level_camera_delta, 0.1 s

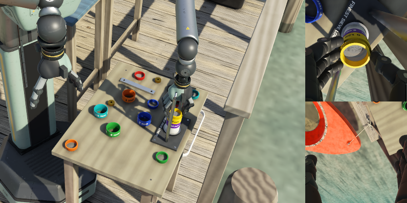R -185 901 929, 0 100 0, 72 0 69, 126, tips 0 -75 145, 23 74 147, 0 74 147, -23 74 147. L 233 1215 1204, 1 100 0, 99 -1 15, 46, tips 0 32 145, 23 -28 146, 0 -32 147, -23 -28 147. Base. Camera 1334, 8 70 71, 99 -11 0

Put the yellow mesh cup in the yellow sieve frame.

R500500500 L500500500500501500485t500498500i500500500m500503499r500500500 B500500500
